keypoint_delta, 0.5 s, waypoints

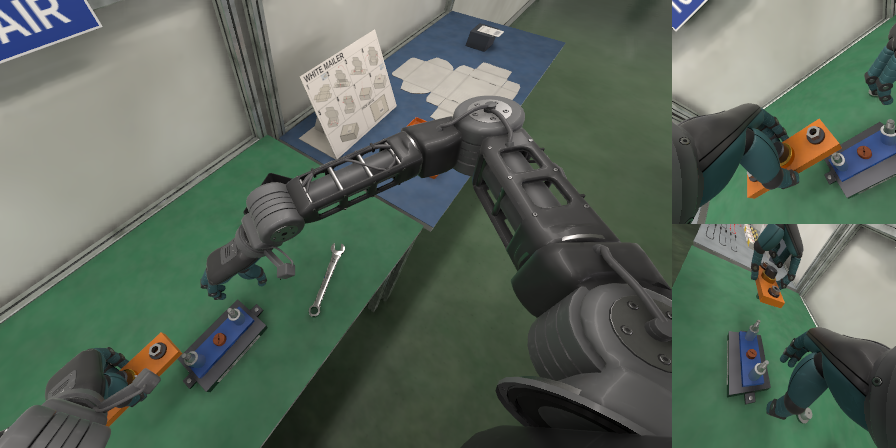R -191 546 212, -1 100 1, -96 -1 -26, 64, tips 15 7 124, 23 86 126, 6 87 125, -10 41 66. L -328 508 42, -1 100 1, 79 2 -61, 44, tips 15 -15 124, 23 -74 125, 6 -74 125, -10 -43 56. Base. Camera 701, 0 83 55, 100 0 0

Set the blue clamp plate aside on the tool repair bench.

R474506466504501469491499536t500500500m500500500r500500500 L446497432487500509510500492t503466491i498518496m499517494r500501500 B500500500
